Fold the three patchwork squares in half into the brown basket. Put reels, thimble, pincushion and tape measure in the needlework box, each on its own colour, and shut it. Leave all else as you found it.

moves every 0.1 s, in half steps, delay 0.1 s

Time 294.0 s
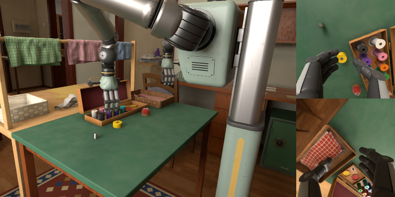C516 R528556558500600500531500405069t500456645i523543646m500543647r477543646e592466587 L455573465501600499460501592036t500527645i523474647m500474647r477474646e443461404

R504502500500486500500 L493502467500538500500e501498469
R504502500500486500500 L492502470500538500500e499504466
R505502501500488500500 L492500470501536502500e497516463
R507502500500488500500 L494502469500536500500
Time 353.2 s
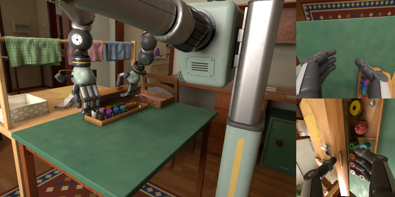C516 R465558509447576539561565455046t500467645i523531647m500531647r477531647e512451529 L442558421500600500426500567048t500534645i523468647m500468647r477468647e456471352

R493492508496500493500t500498500i500502500m500502500r500502500
R489490513492500491500
R486492512488500486500
R486494512486500483500
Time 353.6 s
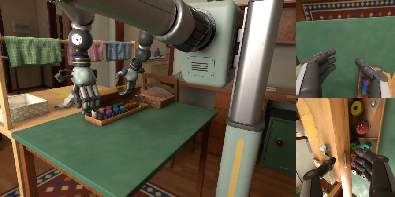C516 R463556511451580536564560453049t500466645i523532647m500532647r477533647e514450534 L442558421500600500426500567048t500534645i523468647m500468647r477468647e456471352

R489498509485500478500t500501500r500499500
R496500505483500475500
R502504499483500478500t500503500i500497500m500497500r500497500
R507510496485500481500t500504500i500498500r500498500
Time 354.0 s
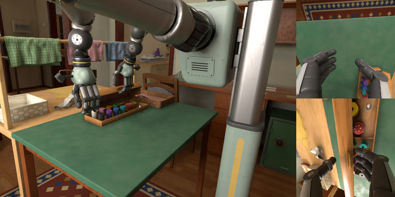C516 R461556512466590526573543446049t500466645i523533647m500532647r477532647e519451543 L442558421500600500426500567048t500534645i523468647m500468647r477468647e456471352

R513516495491500489500t500502500i500499500m500498500
R517518490497500499500
R519518489504500507500t500505499i500497500m500497500r500497500
R521518488509500511500t500506498i500496499m500496499
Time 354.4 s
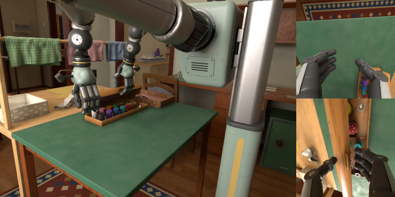C516 R463559510471593521575536444044t500468645i523531647m500530647r477531647e519453546 L442558421500600500426500567048t500534645i523468647m500468647r477468647e456471352

R519520489510500513500t500506498r500497499
R519520489510500513500t500499500i500499500m500499500r500499500
R517520490510500513500t500497501m500501500e481502467
R517522490510500513500r500501500e478504462
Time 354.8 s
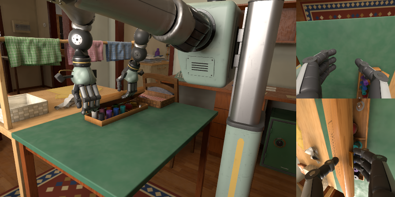C516 R467563508463589528571546447037t500472644i523528646m500527646r477528646e516454542 L442558421500600500426500567048t500534645i523468647m500468647r477468647e456471352

R516522491510500513500i500501500m500502500r500501500e478508462
R516522491510500513500
R515522494509500511500t500498500i500501500r500501500
R515524494509500511500i500501500r500501500
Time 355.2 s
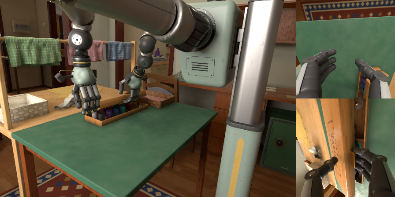C516 R469567506455582534567557451041t500470645i523529646m500529646r477529646e511457533 L442558421500600500426500567048t500534645i523468647m500468647r477468647e456471352

R512526493506500510500t500498500i500501500m500501500r500502500
R510524494506500510500
R509524495507500508500t500498500i500502500m500502500
R510526497506500506500r500501500
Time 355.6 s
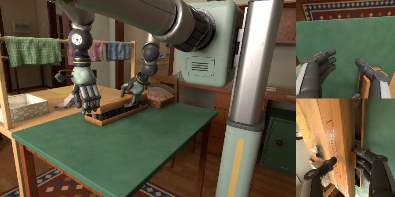C516 R471572504449577538562564454044t500468645i523530646m500530646r477530646e506461525 L442558421500600500426500567048t500534645i523468647m500468647r477468647e456471352

R508522498503500505500r500501500
R506516499502500503500
R504512500
R503506501501500502500
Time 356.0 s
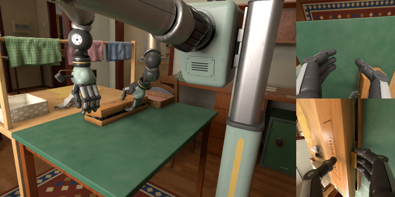C516 R472576504446575539560567456046t500467645i523531646m500531646r477531646e503466519 L442558421500600500426500567048t500534645i523468647m500468647r477468647e456471352

hold
hold
R503502501
R504504500t500499500m500501500r500501500
R504508500
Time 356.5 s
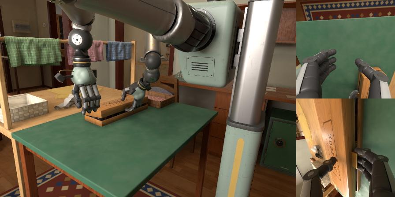C516 R472577504446574540560567456046t500467645i523531646m500531646r477531646e503467518 L442558421500600500426500567048t500534645i523468647m500468647r477468647e456471352

R503510501i500501500
R503510501
R503508501t500499500r500501500
R502508499
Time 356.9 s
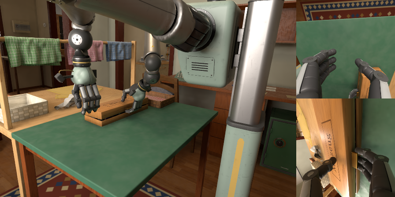C516 R472579504446574540560567456048t500467645i523532646m500532646r477532646e503469518 L442558421500600500426500567048t500534645i523468647m500468647r477468647e456471352

R502508499t500499500i500501500m500501500
R503508501t500499500
R503508501t500498500i500501500r500501500
R503508501i500501500m500501500
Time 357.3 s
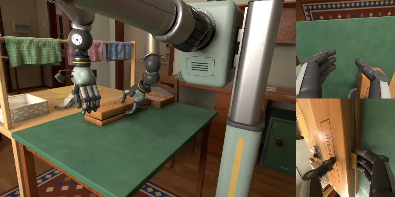C516 R472580504446574540560567456049t500466645i523533646m500533646r477533646e502470518 L442558421500600500426500567048t500534645i523468647m500468647r477468647e456471352

R503508501
R503508501
hold
hold
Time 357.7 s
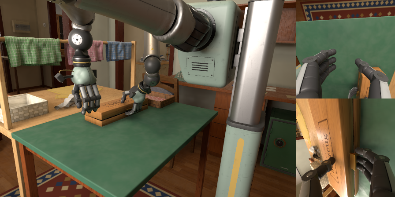C516 R472581504446574540560567456052t500464645i523533646m500533646r477533646e502471517 L442558421500600500426500567048t500534645i523468647m500468647r477468647e456471352

hold
Rt500501501
R503506501
Rt500502501
R501508502
R501508502t500503500
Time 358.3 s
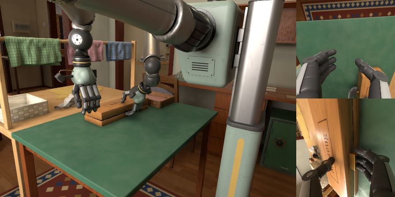C516 R472582504446574540560567457053t500463645i523533646m500533646r477533646e502471517 L442558421500600500426500567048t500534645i523468647m500468647r477468647e456471352

R501508502t500504500
R501510502
hold
Rt500505499
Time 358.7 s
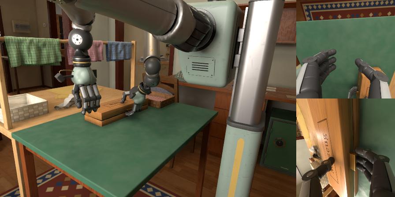C516 R472582504445573540559568457053t500463645i523533646m500533646r477533646e502472517 L442558421500600500426500567048t500534645i523468647m500468647r477468647e456471352

hold
Rt500506499
Rt500506500
hold
R503508501
Rt500506500
R503510501
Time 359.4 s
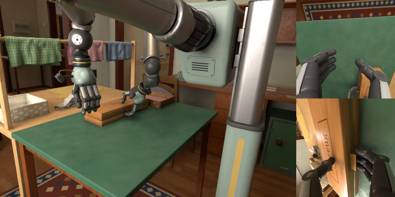C516 R472582504445573540559568457052t500464645i523533646m500533646r477533646e502472517 L442558421500600500426500567048t500534645i523468647m500468647r477468647e456471352

hold
R503512501
Rt500506500
R503512501
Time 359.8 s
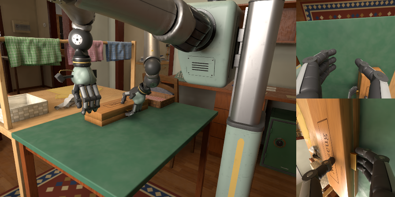C516 R472582504445573540559568457052t500464645i523533646m500533646r477533646e502472516 L442558421500600500426500567048t500534645i523468647m500468647r477468647e456471352

hold
Rt500507500
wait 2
R501514502
Rt500508499
hold
R502516503
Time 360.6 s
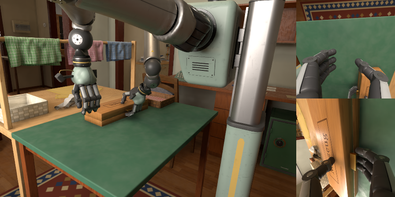C516 R472583504445573541559569457052t500463645i523533646m500533646r477533646e501473516 L442558421500600500426500567048t500534645i523468647m500468647r477468647e456471352

Rt500509499
R503516501t500509500
hold
Rt500510500
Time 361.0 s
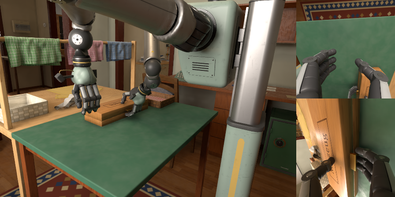C516 R472583504444573541559569457052t500463645i523533646m500533646r477533646e501473516 L442558421500600500426500567048t500534645i523468647m500468647r477468647e456471352

hold
Rt500511500
hold
R502514503
R502510503i500501500m500501500r500501500
R501506502t500511499
R503502501
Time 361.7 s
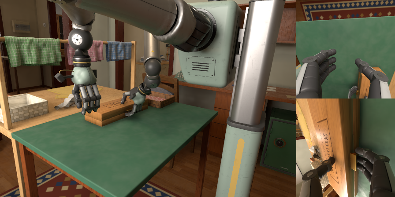C516 R472582504445573541559569457052t500464645i523534646m500534646r477534646e501473516 L442558421500600500426500567048t500534645i523468647m500468647r477468647e456471352

R504502500r500501500
R508500498t500507499i500501500m500501500
R514500492t500506499i500502500m500502500r500502500e501488495
R519498489i500501500m500501500r500501500
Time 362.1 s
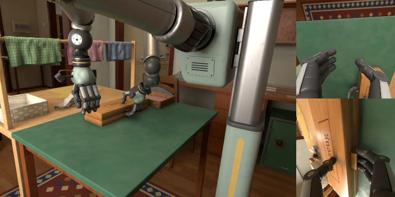C516 R472582503445574540560568457049t500467645i523534646m500534646r477534646e502472517 L442558421500600500426500567048t500534645i523468647m500468647r477468647e456471352

R524496489497500495500t500501500i500503500m500503500r500503500
R526492489495500491500t500502500i500499500m500499500r500499500
R530484492491502489500t500496500i500503500m500503500r500503500
R533478497489500485500i500499500m500499500r500499500
